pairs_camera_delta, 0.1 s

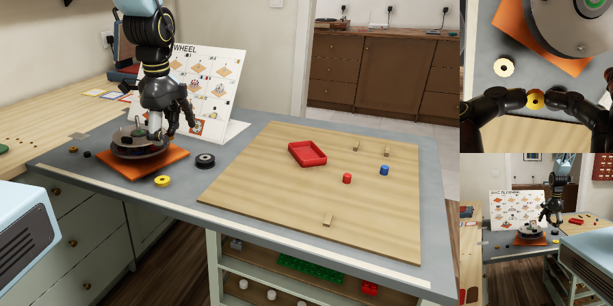R -158 -38 852, 4 82 57, 23 -56 80, 19, tips 0 -23 157, 30 98 175, 0 19 159, -30 95 176. Camera 474, -2 -88 -48

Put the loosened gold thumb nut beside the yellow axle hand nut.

position x=+29 y=+50 z=-28 rotation rx=+1.2 ry=+0.2 rz=-0.4 grip=-15 thumb thumb_x=+0 thumb_y=+7 thumb_z=-3 index index_x=+0 index_y=+0 index_z=+0 middle middle_x=+0 middle_y=-12 middle_z=-5 ring ring_x=+0 ring_y=+0 ring_z=+0
